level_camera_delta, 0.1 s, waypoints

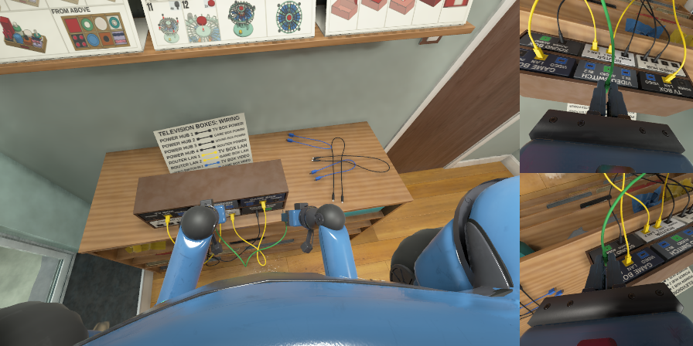R 95 725 261, -40 86 32, -92 -36 -18, 10. L -153 656 254, -8 89 45, -99 0 -17, 10. Base. Camera 873, 0 85 53, 100 0 0

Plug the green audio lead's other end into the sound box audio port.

R490550500498502518490 L500530490501500500490 B500500500
